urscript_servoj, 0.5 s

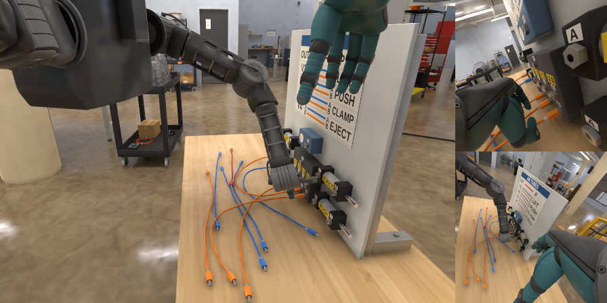R joints 107 62 -94 95 -53 74 148, 512 -244 513, -17 7 -98, 39 92 0, 96, tips 15 -12 123, 21 106 124, 4 106 125, -13 107 122. L joints 67 16 -123 67 -123 101 -2, 493 274 57, 18 38 -91, 25 -91 -33, 8, tips 17 -30 106, 18 -64 108, 6 -44 72, -10 -40 65. Torso joints 570. Base. Camera 478 -629 575, -22 90 -38, 97 24 0
servoj([1.8689, 1.0864, -1.6396, 1.6523, -0.9227, 1.3002, 2.5845]) # right
rq_move(0) # right
set_thumb([0.015, -0.012, 0.123]) # right
set_index([0.021, 0.106, 0.124]) # right
set_middle([0.004, 0.106, 0.125]) # right
set_ring([-0.013, 0.107, 0.122]) # right
servoj([1.1652, 0.2730, -2.1448, 1.1742, -2.1419, 1.7558, -0.0315]) # left
rq_move(232) # left
set_thumb([0.017, -0.030, 0.106]) # left
set_index([0.018, -0.064, 0.108]) # left
set_middle([0.006, -0.044, 0.072]) # left
set_ring([-0.010, -0.040, 0.065]) # left
set_torso([0.570])
set_base([0.000, 0.000, 0.0000])

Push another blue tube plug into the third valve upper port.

servoj([1.2742, 0.3445, -2.1973, 1.6411, -2.2638, 1.7771, 0.0667]) # left
set_middle([0.006, -0.044, 0.074]) # left
set_base([0.000, 0.000, -0.0001])
